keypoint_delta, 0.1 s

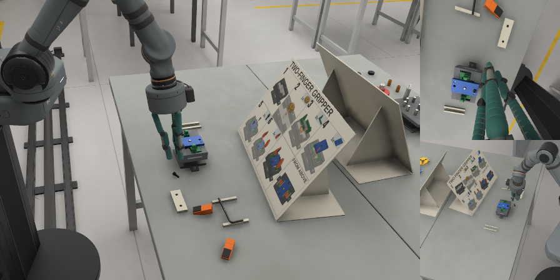R -56 696 927, 16 98 -13, -26 -9 -96, 23. Base. Camera 777, 3 57 82, 100 -6 0

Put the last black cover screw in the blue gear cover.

R500523499497501499502499498 B500500500
